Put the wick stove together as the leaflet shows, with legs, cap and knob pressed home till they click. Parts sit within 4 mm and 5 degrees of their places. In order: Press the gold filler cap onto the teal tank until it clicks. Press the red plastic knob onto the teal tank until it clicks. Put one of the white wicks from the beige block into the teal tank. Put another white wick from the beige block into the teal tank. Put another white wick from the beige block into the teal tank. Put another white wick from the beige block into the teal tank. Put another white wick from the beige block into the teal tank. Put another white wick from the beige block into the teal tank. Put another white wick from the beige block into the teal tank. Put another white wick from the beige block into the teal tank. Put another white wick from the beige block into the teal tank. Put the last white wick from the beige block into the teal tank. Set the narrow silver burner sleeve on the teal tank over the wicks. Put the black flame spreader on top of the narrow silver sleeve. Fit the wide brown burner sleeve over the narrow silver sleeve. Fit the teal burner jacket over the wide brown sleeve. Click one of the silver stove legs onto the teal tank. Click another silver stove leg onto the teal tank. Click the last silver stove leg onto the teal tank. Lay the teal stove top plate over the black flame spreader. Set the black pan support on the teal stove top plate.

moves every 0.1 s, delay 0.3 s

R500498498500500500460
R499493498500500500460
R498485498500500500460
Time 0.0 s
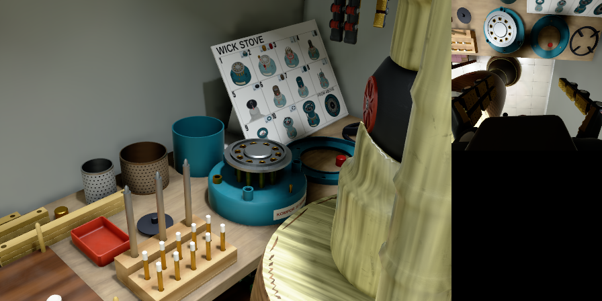C528 R562554460500600499564501577132e552435369

R490484498500497500500
R477491496500493500460
R463500495500489500460
R452508493500486500460
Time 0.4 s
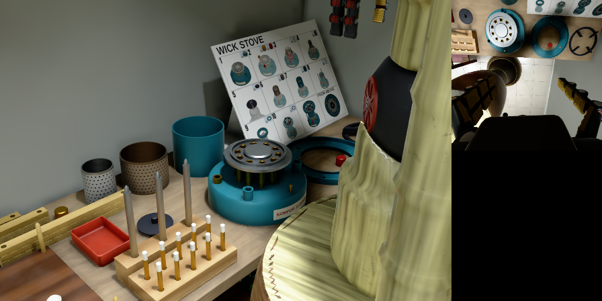C528 R561550460500600499564501577126e552435368

R448514493500485501460
R447517493500485501460
R448519493500485501460
R449520493501485501462
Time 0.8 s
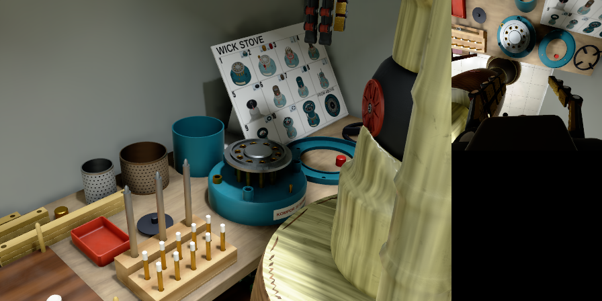C528 R544552459501600499549500587092e550434366

R450521493500485502500
R449522492500485502500
R449522493500485502500
R450522493500485501500
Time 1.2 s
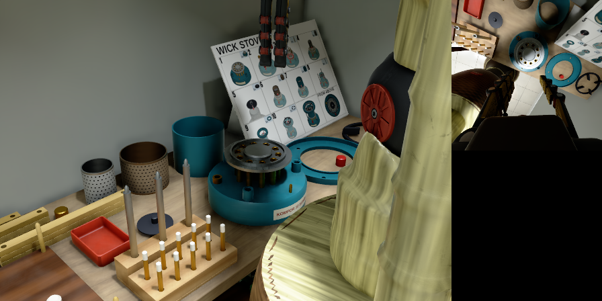C528 R521560456502600500529500596055e545436370

R450523494500485501500
R450524494500485502500
R451524493500485502500
R451524494501486502500
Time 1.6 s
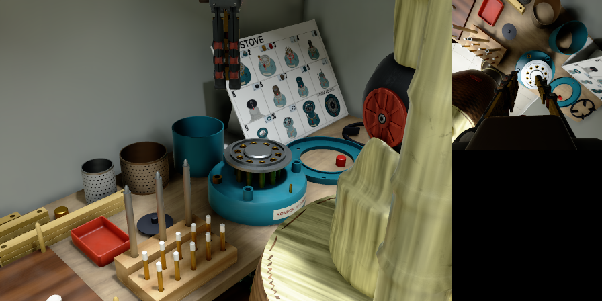C528 R499570454502600499507501600040e538439378

R451524494500486502500
R451525494500486501500
R451525494500485501500
R451526494500485502500
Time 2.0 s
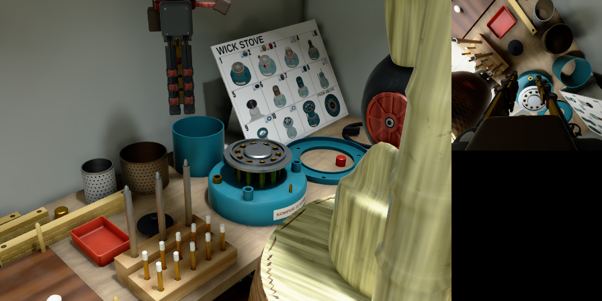C528 R478581451501600500485500599040e526444386

R452526494501486502500
R453527494501486502500
R453528495500486501500
R454529495500486501500
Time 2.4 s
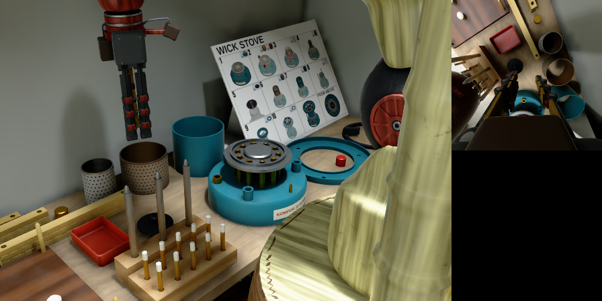C528 R456593449501600499464501593040e511452393

R454530495500486502500
R455530495500487502500
R459532496500488501500
R463534496501488501500
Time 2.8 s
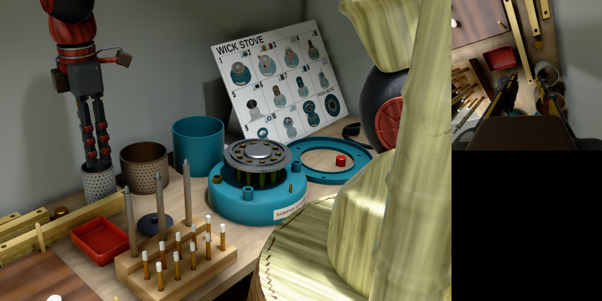C528 R435606446501600500446501584040e496462397

R472531497501491502500
R484524499500495502500
R494514500
R499505501
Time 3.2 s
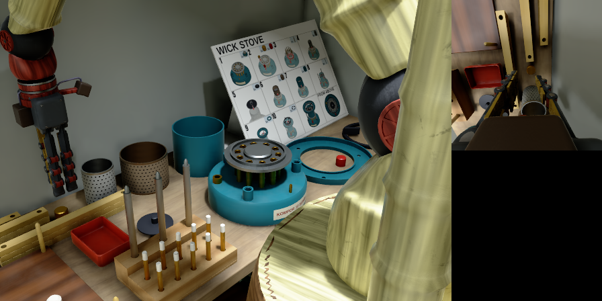C528 R417620444502600500431501573040e481476400

hold
hold
hold
R501498500500499500500
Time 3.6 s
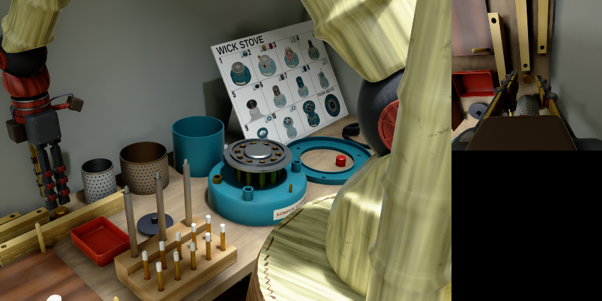C528 R414626444500600500429500571040e476482402

R502500500
R504508502
R505516503
R504518502
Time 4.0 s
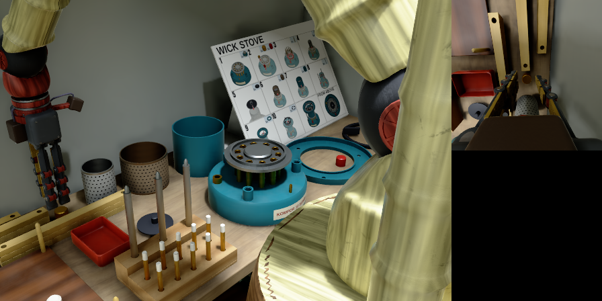C528 R414626444500600500429500570040e476483402

R502515501500500501473
R502509500
R502502500
R501498500501500500500
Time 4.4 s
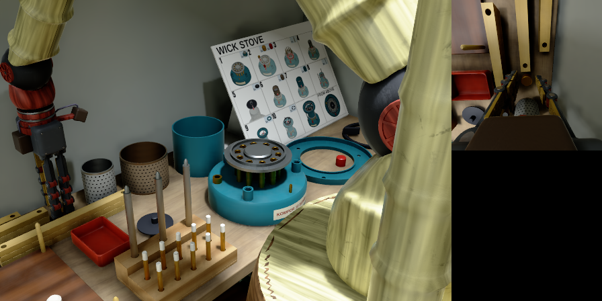C528 R415632445500600500429501570040e475486403

hold
hold
hold
hold
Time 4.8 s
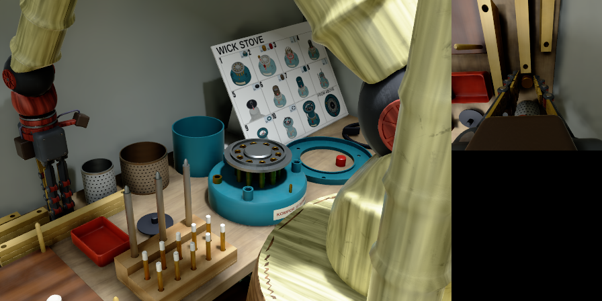C528 R415635445500600500429500570027e474488404

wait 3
R502498500
R503497500
hold
hold
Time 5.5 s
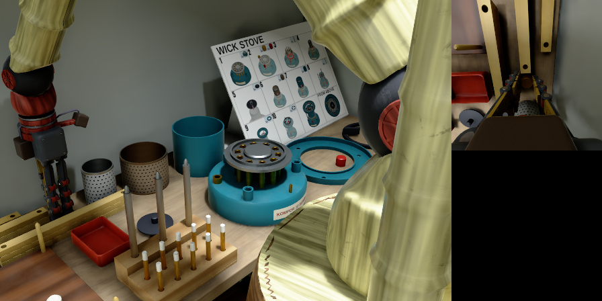C528 R415635445500600500429500570025e474488404

hold
hold
R501486500
R502475500
R507468498500502500500
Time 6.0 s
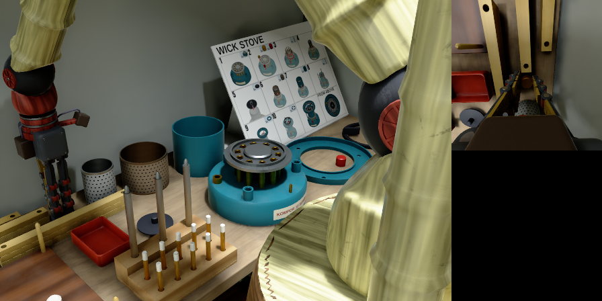C528 R416634445500600500429500570025e475487404

R516469496499504500500
R528469495499507500500
R540471495500510500500
R547474496500513499500
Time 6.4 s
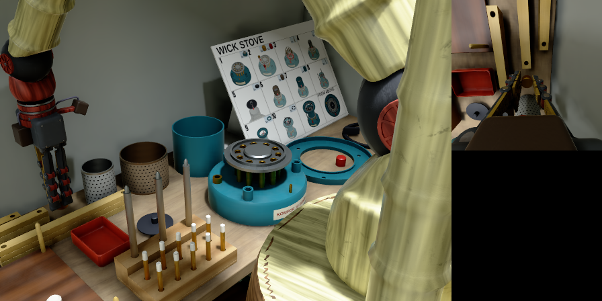C528 R416628445500600501429500571025e478482402

R549477497499514499500
R550481499499514499500
R551482502499514499500
R552483505500514499500
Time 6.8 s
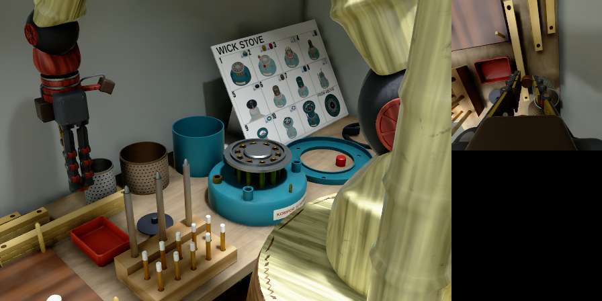C528 R432614443499600501441499580025e490468398

R552484507500514499500
R552485510500515499500
R551486512499515499500
R551488515499515499500
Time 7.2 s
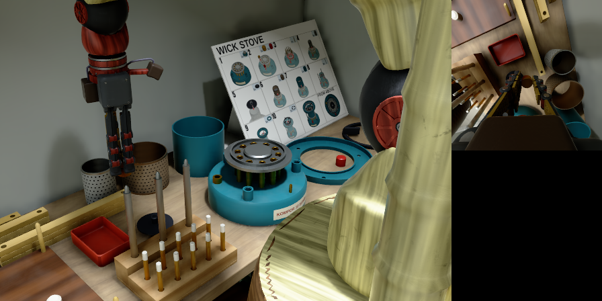C528 R453607443499600500459499591025e504458395

R550490517500514499500
R547492519500514499500
R542495519500513498500
R531500515500509498500
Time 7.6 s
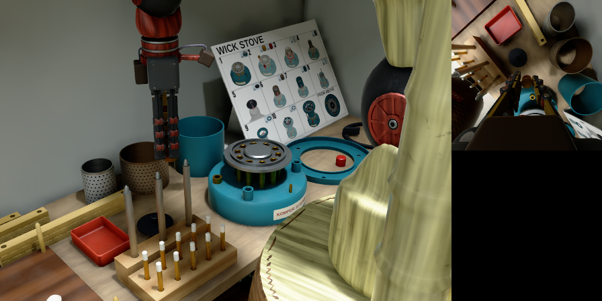C528 R475601448499600500480500598025e517452394

R519504510501505499500
R508504505
hold
hold
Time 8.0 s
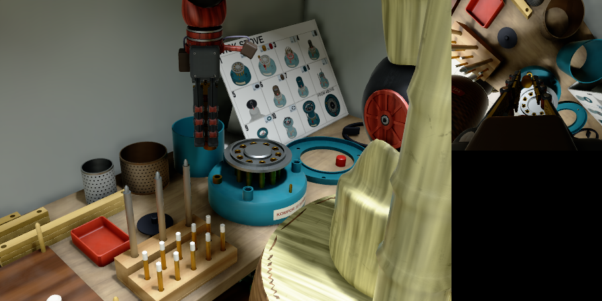C528 R492600456499600499497501600025e525450396

hold
R501498499500501500500
hold
R501504500
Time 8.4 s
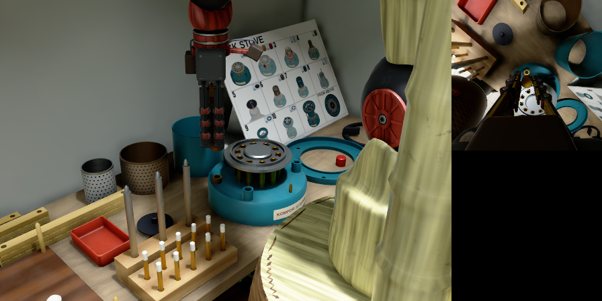C528 R494601457500600500499500600025e526451397

R502513500500500501500
R502522499
R502527499
R501525499
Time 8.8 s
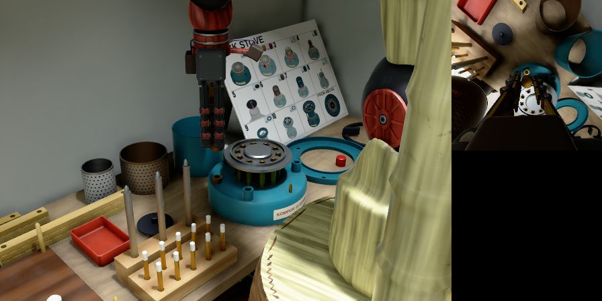C528 R494602457500600500500500600025e525451398

R501517499
R500509499
R500505499
R500503499
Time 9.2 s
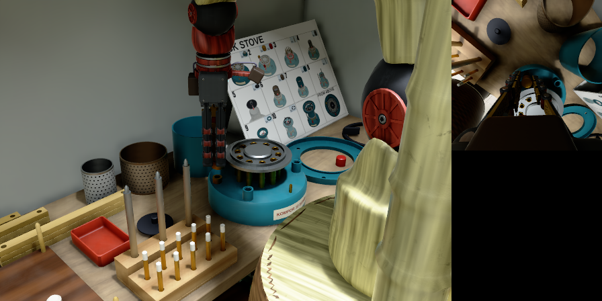C528 R495613457499600499500501600025e523457405

R500502499
R501503499
R501503499
R501502499
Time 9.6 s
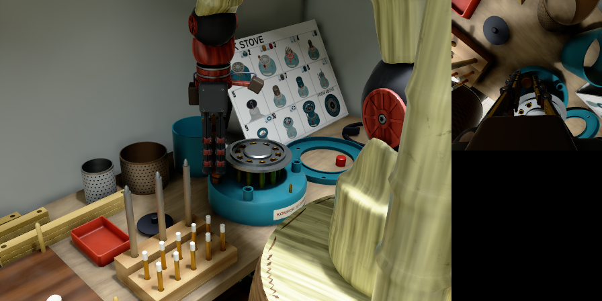C528 R495616457499600500500500600025e522459407

hold
hold
R500497498
R500494498
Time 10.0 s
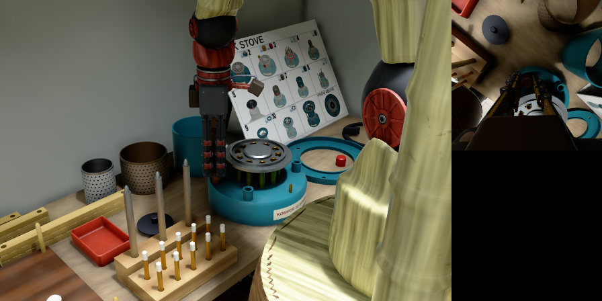C528 R495618457499600500500500600025e521460407

R500496498
R501500499
R501503499
R500503499
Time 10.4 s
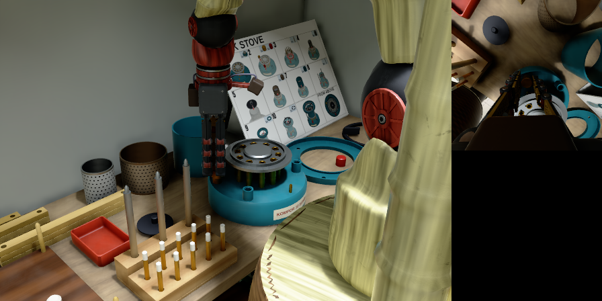C528 R495617457499600500500500600025e521459407

R500501499
hold
hold
R500499499
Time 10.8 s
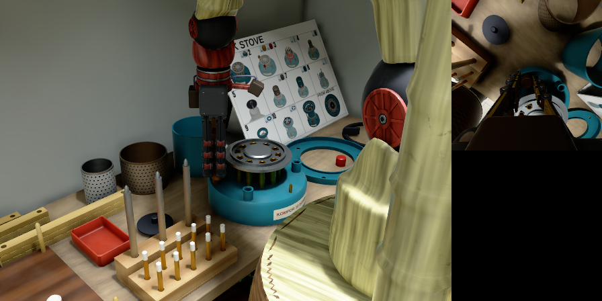C528 R495618457499600500500500600025e521460407

R500496499
R500495498
R501495498
R501498498
R501500499
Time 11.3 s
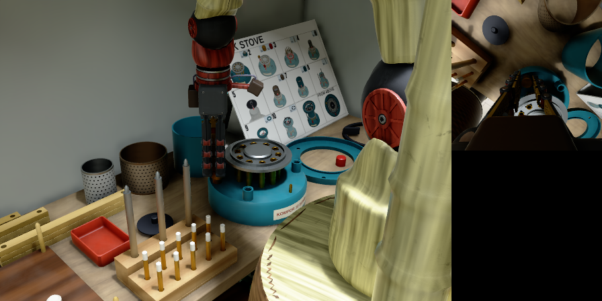C528 R495617457499600500500500600025e521460407

R500503499
R500503499
hold
hold
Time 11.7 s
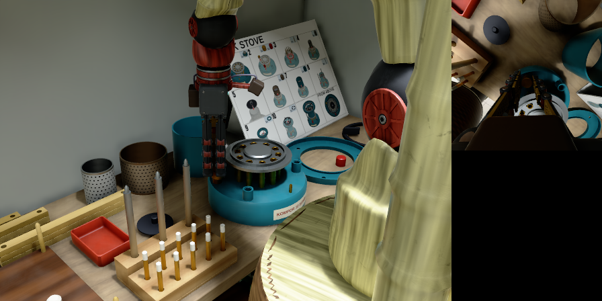C528 R495617457499600500500500600025e521459407

R500498499
R501495499
R502494500
R502495501
R501499501
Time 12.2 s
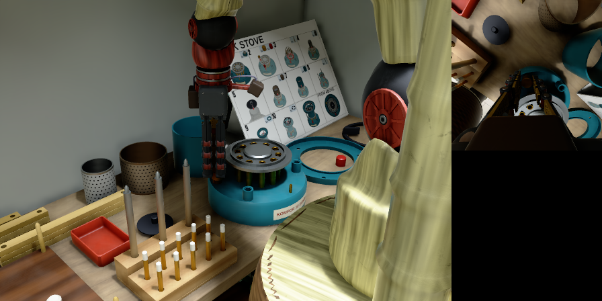C528 R495618457499600500500500600025e521460407

R501502500
R501503499
R500503498
hold
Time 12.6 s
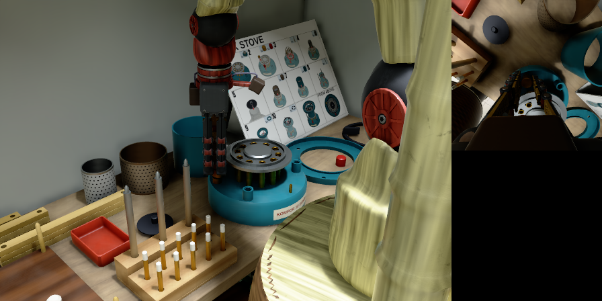C528 R495617457499600500500500600025e522459407

hold
R500498499
R500495499
R499494499
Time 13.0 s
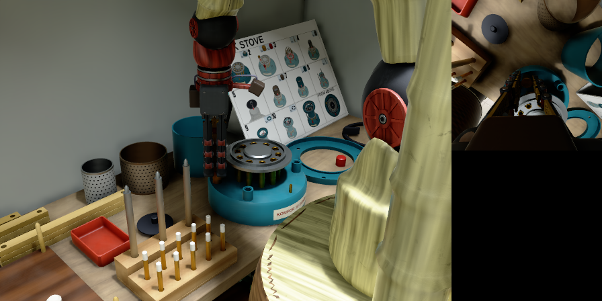C528 R495618457499600500500500600025e521460407

hold
R499499499
R499502499
R500503499
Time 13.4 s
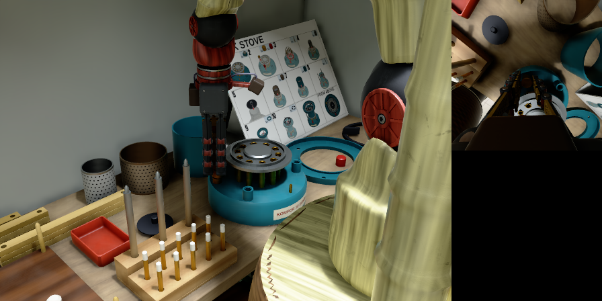C528 R495617458499600500500500600025e522459407

R501503499
hold
hold
R501498499
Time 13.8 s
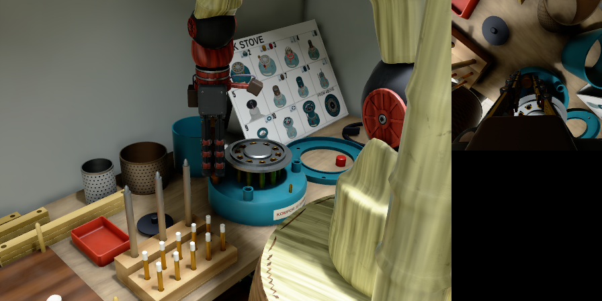C528 R494618457499600500500500600025e521460407

R501495499
R502494498
R503496497
R502499497
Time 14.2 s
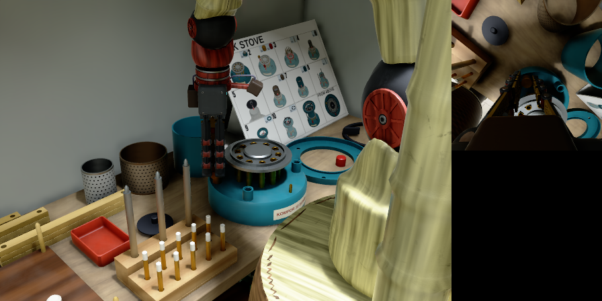C528 R494618457499600500500500600025e521460407

R501501499
R500503499
R500503499
hold
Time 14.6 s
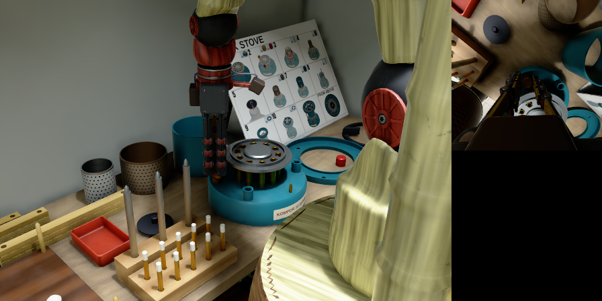C528 R495617457499600500500500600025e522459407

hold
R500498499
R500495499
R500494500
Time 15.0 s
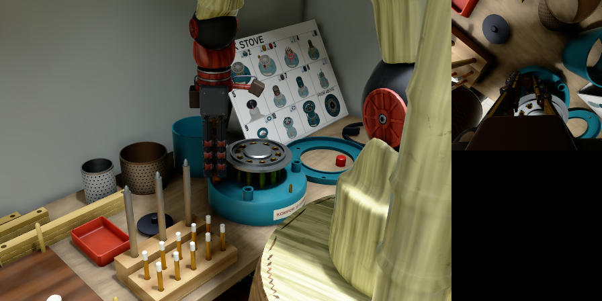C528 R495618457499600500500500600025e521460407

R500495501
R500499501
R500502500
R501503499
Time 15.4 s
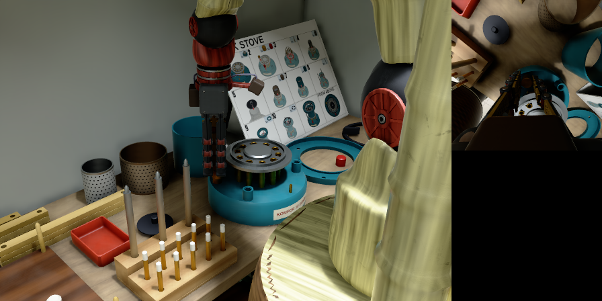C528 R495617457499600500500500600025e522459407

R501503499
hold
hold
R501498499
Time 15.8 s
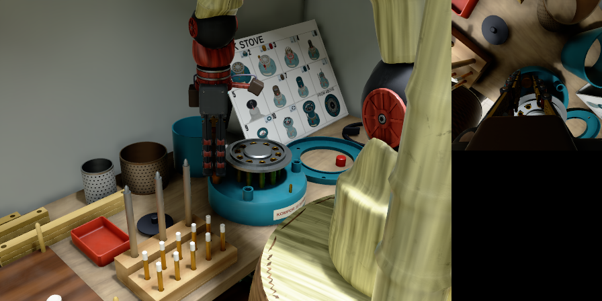C528 R495618458499600500500500600025e521460407

R501495498
R500494498
R499496497
R499499497
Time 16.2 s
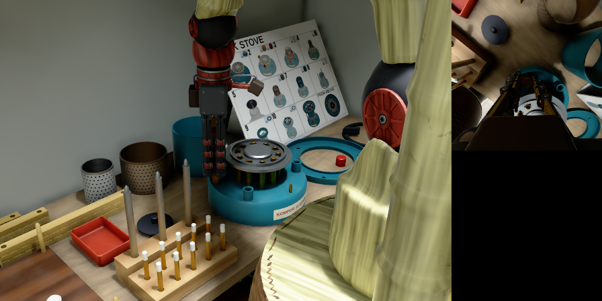C528 R495618458499600500500500600025e521460408

R500502498
R500503499
R500502500
R500501499
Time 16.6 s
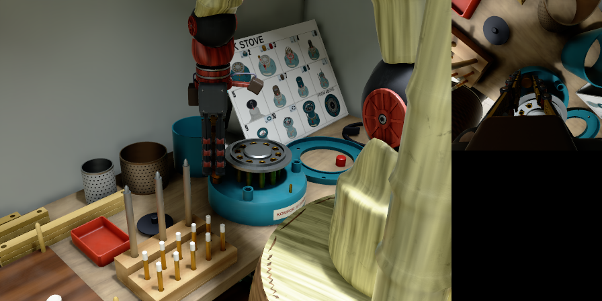C528 R494617457499600500500500600025e521459407

hold
hold
hold
hold
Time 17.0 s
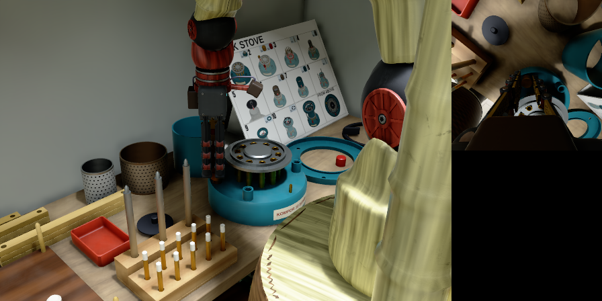C528 R494618457499600500500500600025e521460408

hold
hold
R500498498
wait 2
R500502499
R500505499
R500507498
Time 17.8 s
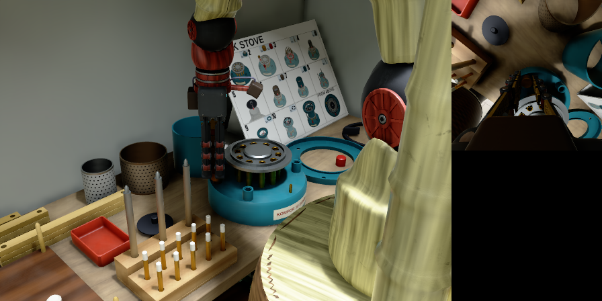C528 R494618457499600500500500600025e521460407

R500506498
R500505498
hold
R500502498
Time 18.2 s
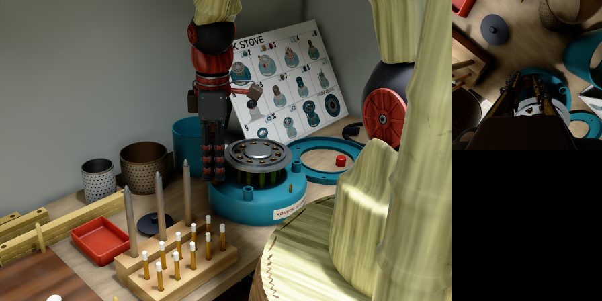C528 R494620457499600500500500600025e520461409

R500500498
hold
hold
R500498498
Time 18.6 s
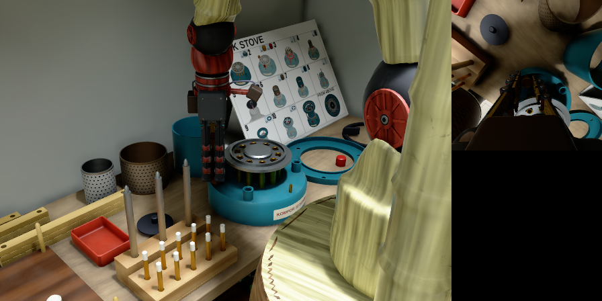C528 R494620457500600500500500600025e520462409

R500496498
hold
hold
hold
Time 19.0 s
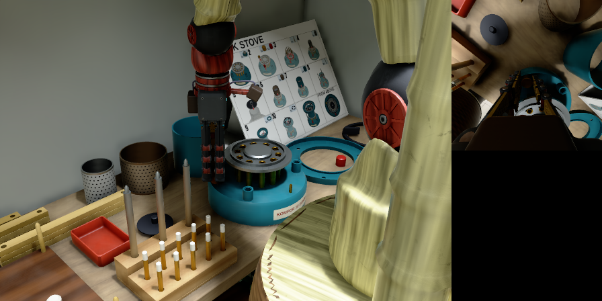C528 R494620457499600500500500600025e520461409

R500497498
R500498498500500500510
hold
hold
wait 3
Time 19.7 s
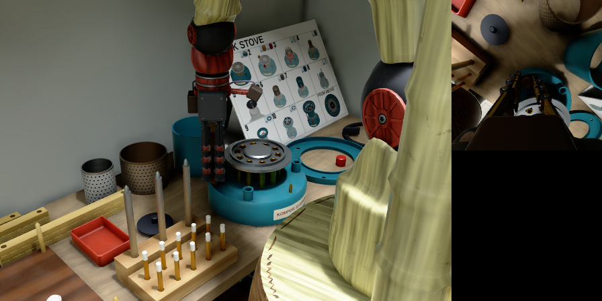C528 R494620457499600500500500600025e520461408

R500497500
R501487500
R501475499
R501464499
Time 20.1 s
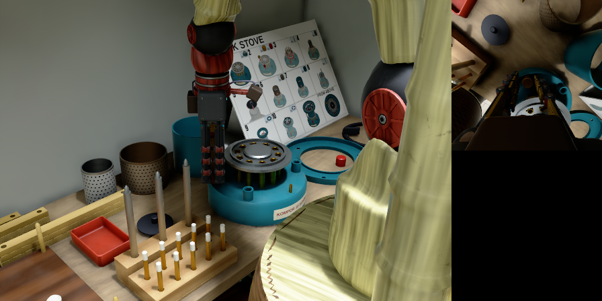C528 R494620457499600500500500600035e520461408

R501459499
R505463502
R511472505499502500500
R524481512499505500500
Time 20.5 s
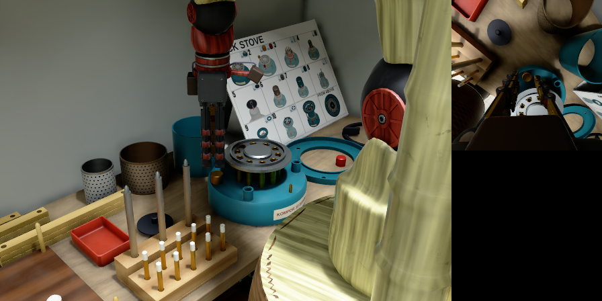C528 R494609457499600500500500600035e523456403

R536487519500507500500
R544494522500508500500
R546499523500509499500
R547504523500509499500
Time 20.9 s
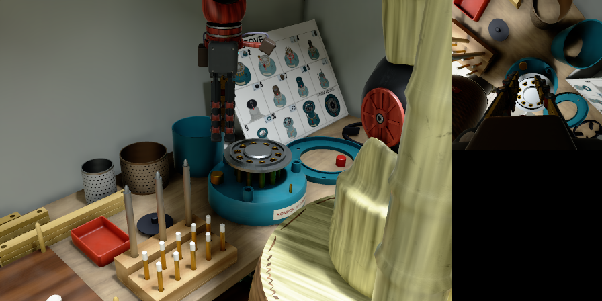C528 R499599460499600500504500600035e529450397

R546507523500509499500
R545510523500509499500
R545512522501509499500
R544514522501509499500
